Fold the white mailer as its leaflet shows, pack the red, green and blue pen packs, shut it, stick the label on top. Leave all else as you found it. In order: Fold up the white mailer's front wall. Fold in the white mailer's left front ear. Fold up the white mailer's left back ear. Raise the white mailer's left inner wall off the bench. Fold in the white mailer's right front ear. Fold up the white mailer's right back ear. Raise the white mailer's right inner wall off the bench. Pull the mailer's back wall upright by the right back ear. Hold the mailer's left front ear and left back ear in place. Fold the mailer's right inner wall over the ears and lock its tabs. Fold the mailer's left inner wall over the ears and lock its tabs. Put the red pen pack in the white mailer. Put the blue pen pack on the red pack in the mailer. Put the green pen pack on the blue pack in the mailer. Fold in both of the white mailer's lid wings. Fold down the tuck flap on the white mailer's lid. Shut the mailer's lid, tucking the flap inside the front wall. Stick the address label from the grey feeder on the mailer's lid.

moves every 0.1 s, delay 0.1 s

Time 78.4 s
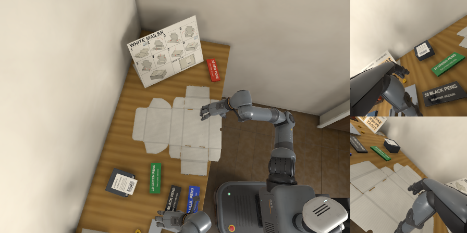C571 R548793350499600500400499500096t517487622i529606624m506607625r482607621e643799345 L494785230499600500600501500096t517513622i529394623m506393625r482393621e548749146

hold
R500499500 L500499500
R500496500e500496500 L500496500e500496500
R500492500e500492500 L500492500e500492500
R500488500e500488500 L500488500e500488500
R500485500e500485500 L500485500e500485500
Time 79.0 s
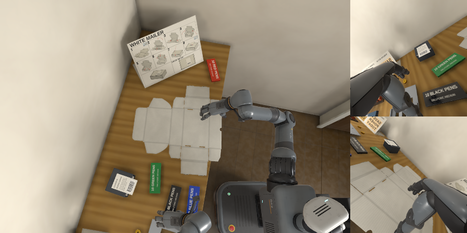C571 R548790350499600500400499500096t517487622i529606624m506607625r482607621e643796345 L494783230499600500600501500096t517513622i529394623m506393625r482393621e548746146

R500481500e500481500 L500481500e500481500
R501478500e500479500 L501478500e500479500
R501474500e499477501 L501475500e500478500
R500474500e498477501 L500475499e500477500
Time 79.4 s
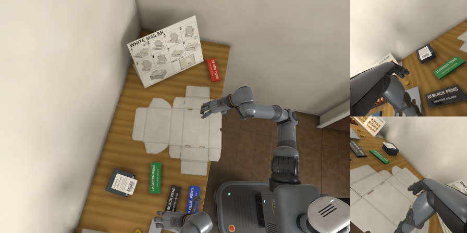C571 R548783350499600500400499500096t517487622i529606624m506607625r482607621e643790345 L494775230499600500600501500096t517513622i529394623m506393625r482393621e548740146

R500477499e499478501 L500476500e500477500
R500480499e500479500 L500479500e500479500
R500480500e500479500 L500480500e500480500
R500479500e500479500 L500480500e500479500
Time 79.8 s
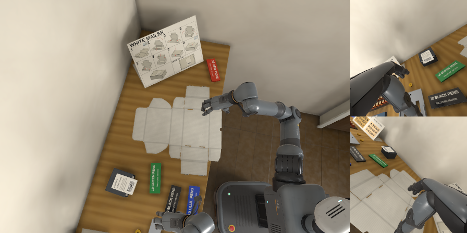C571 R548772350499600500400499500096t517487622i529606624m506607625r482607621e643780345 L494765230499600500600501500096t517513622i529394623m506393625r482393621e548730146

R500479500e500479500 L500479500e500479500
R500480500e500480500 L500480500e500480500
R500481500e500481500 L500481500e500481500
R500481500e500481500 L500481500e500481500
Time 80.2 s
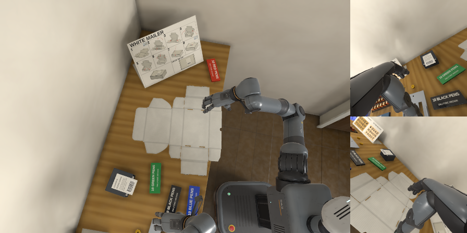C571 R548763350499600500400499500096t517487622i529606624m506607625r482607621e643771345 L494756230499600500600501500096t517513622i529394623m506393625r482393621e548721146

R500479500e500480500 L501479500e500480500
R500479499e500479500 L501479500e500479500
R501480499e501480499 L500480500e500479500
R501480500e501479500 L500479499e500479500
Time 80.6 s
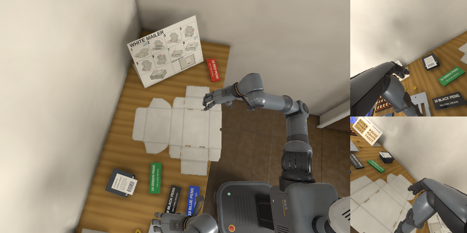C571 R548754350499600500400499500096t517487622i529606624m506607625r482607621e643762345 L494747230499600500600501500096t517513622i529394623m506393625r482393621e548712146

R500479500e500480500 L500480499e500480500
R500480500e500480500 L500480500e500480500
R500479500e500480500 L500479500e500480500
R500480500e500480500 L500480500e500480500
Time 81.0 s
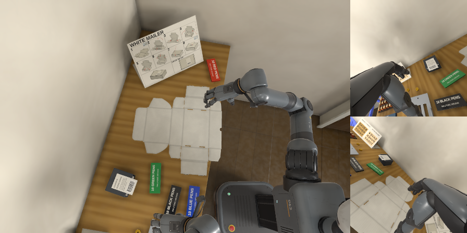C571 R548745350499600500400499500096t517487622i529606624m506607625r482607621e643753345 L494738230499600500600501500096t517513622i529394623m506393625r482393621e548703146

R500481500e500480500 L500481500e500480500
R500480500e500480500 L500480500e500480500
R500479500e500479500 L500479500e500479500
R500479499e500479500 L500479500e500479500
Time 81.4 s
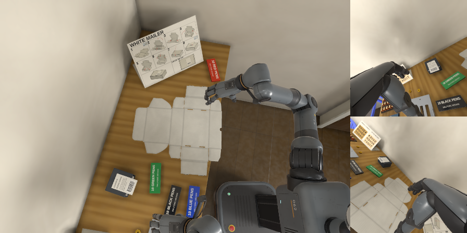C571 R548737350499600500400499500096t517487622i529606624m506607625r482607621e643745345 L494730230499600500600501500096t517513622i529394623m506393625r482393621e548694146

R500480499e500480500 L501480500e500480500
R500480500e500481500 L501480500e500481500
R500480500e500481500 L500480500e500480500
R500480500e500480500 L500480500e500480500
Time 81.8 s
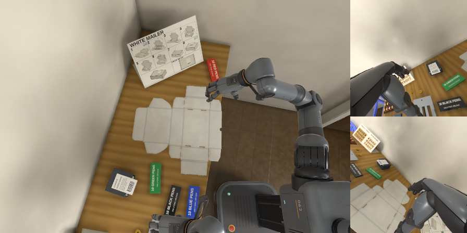C571 R548728350499600500400499500096t517487622i529606624m506607625r482607621e643736345 L494721230499600500600501500096t517513622i529394623m506393625r482393621e548686146

R500481500e501480500 L500481500e500480500
R501481500e501481500 L500481499e500481500
R501481500e500482500 L500481499e500482500
R500482500e500482500 L500481500e500482500
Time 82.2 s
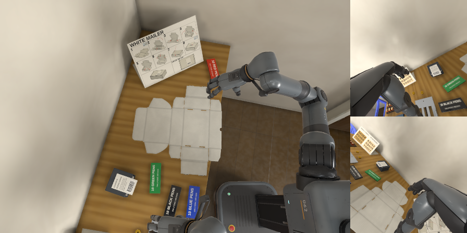C571 R548719350499600500400499500096t517487622i529606624m506607625r482607621e643727345 L494712230499600500600501500096t517513622i529394623m506393625r482393621e548677146

R500484500e501483499 L500484500e500482500
R500487500e502484498 L500488500e499483499
R500491500e502488498 L500492500e499489499
R500495500 L500495500e500495499
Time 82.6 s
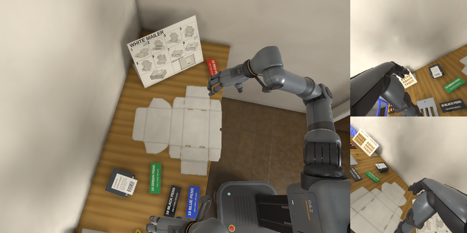C571 R548712350499600500400499500096t517487622i529606624m506607625r482607621e643720345 L494705230499600500600501500096t517513622i529394623m506393625r482393621e548669146

hold
hold
hold
hold
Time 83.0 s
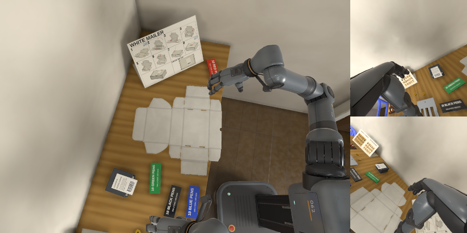C571 R548711350499600500400499500096t517487622i529606624m506607625r482607621e643718345 L494704230499600500600501500096t517513622i529394623m506393625r482393621e548668146

hold
L501500500
L502503502503500499500
L505508506507499496500
R500500499 L510513510512498493500
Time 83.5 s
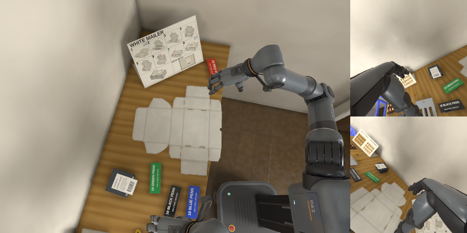C571 R548711350499600500400499500096t517487622i529606624m506607625r482607621e643718345 L494705231501600504600499501096t517513622i529394623m506393625r482393621e548669145

L514517514517497490500e500513492
L519519517522495486500e502516487
L523518520526492483500e502522486
L527516523530489479500e503527485
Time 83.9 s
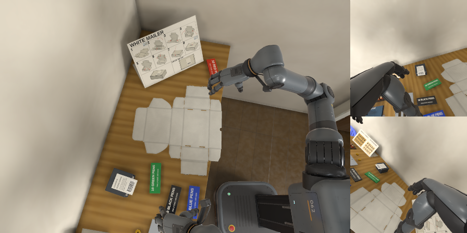C571 R548711350499600500400499500096t517487622i529606624m506607625r482607621e643718345 L502713239517594531598481504096t517513622i529394623m506393625r482393621e548675142

L529511524534486474500e506530482
L529504522537482468500e509535479
R500499500 L526496518538479463500e512538479
L521489512539475458500e517536476
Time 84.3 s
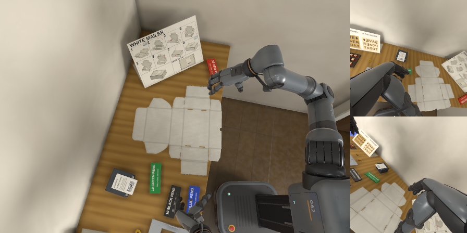C571 R548711350499600500400499500096t517487622i529606623m506607625r482607621e643718345 L515715250535554577580440505096t517513622i529394623m506393625r482393621e550688134

L513484504539472452500e521537476
L502482495539470447500e525538476
L490484485538468443500e529537477
L480492474537466439500e533535477
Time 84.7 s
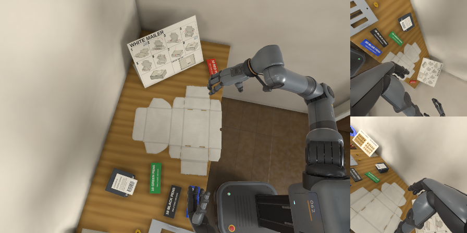C571 R548711350499600500400499500096t517487622i529606624m506607625r482607621e643718345 L517706252508481598521404480096t517513622i529394623m506393625r482393621e558703124

L473502463537466436500e537531478
L470516454536466434500
L470532447535466433500
L476547443534465434500
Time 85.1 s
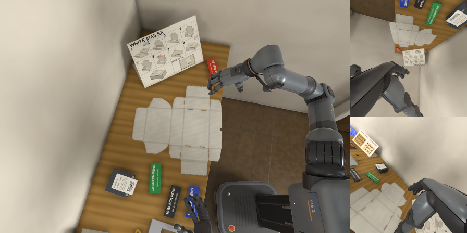C571 R548711350499600500400499500096t517487622i529606624m506607625r482607621e643718345 L503708234431466564462441428096t517513622i529394623m506393625r482393621e573715115

L486560442532465436500
L498568444530465439500
L510572447528465442500
L522573451525466446500
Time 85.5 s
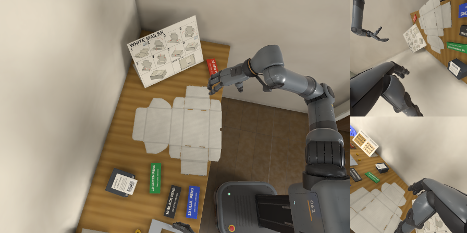C571 R548711350499600500400499500096t517487622i529606624m506607625r482607621e643718345 L497737208406531516487513402096t517513622i529394623m506393625r482393621e591722108

L532571457521467450500
L540565463518468454500
L544557469514470459500e526495493
L546548475511474464500
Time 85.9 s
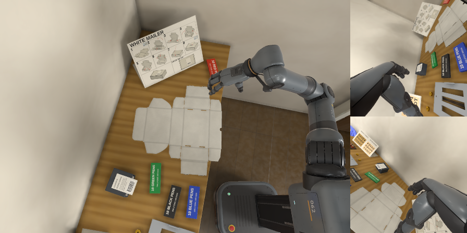C571 R548711350499600500400499500096t517487622i529606624m506607625r482607621e643718345 L513768189448585498551529419096t517513622i529394623m506393625r482393621e607724104

L543539481508477469500
L539530485506481475500
L532522489504485480500
L524515493502489486500
